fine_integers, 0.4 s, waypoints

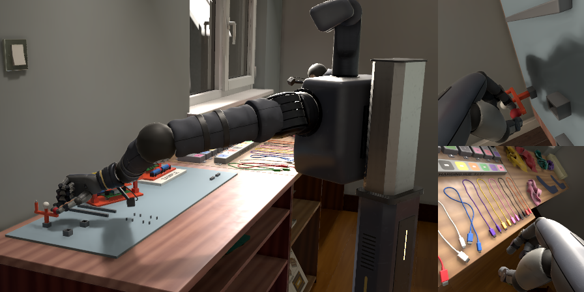R 572 -499 211, -4 -8 -100, 81 -59 1, 13, tips 15 27 124, 15 66 126, 7 44 74, -10 40 66, -22 39 60. L 532 627 64, -11 90 -41, -99 -9 5, 4, tips 16 -33 124, 16 -61 125, 7 -45 63, -10 -43 56, -22 -42 51. Base. Camera -817 1217 551, 73 -65 -21, -66 -75 2
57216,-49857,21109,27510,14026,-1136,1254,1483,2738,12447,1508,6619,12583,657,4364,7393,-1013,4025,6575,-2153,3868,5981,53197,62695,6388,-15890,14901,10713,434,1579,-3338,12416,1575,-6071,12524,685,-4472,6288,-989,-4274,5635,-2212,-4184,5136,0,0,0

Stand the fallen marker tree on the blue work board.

57218,-49866,21102,27513,14028,-1133,1200,1474,2720,12444,1508,6640,12579,649,4351,7377,-1017,4032,6580,-2128,3864,5985,53187,62705,6401,-15903,14913,10712,700,1575,-3066,12427,1583,-6284,12513,681,-4477,6284,-995,-4284,5607,-2174,-4168,5159,-1,0,1
